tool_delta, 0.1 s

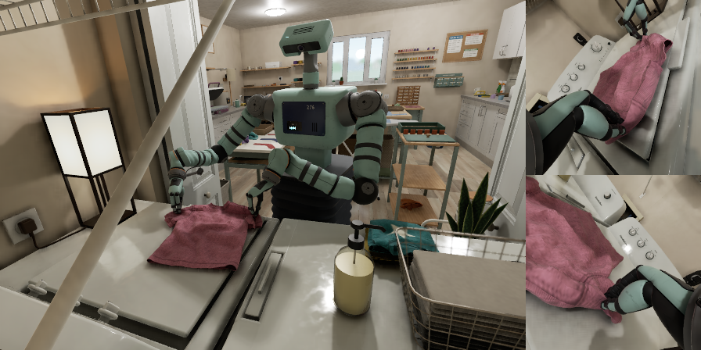R -330 425 819, -4 98 -18, 0 -18 -98, 0, tips 14 31 106, 18 43 106, 6 42 107. L -51 423 773, -10 99 -9, 79 13 60, 0, tips 13 -31 105, 19 -42 106, 2 -42 106. Base. Camera 470, -2 35 94, 100 6 0

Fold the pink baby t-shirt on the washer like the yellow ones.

R497505493496500500500t502528487i498483492m498489494 L497497493504499500500t502474489i496518491m502508496 B500500500
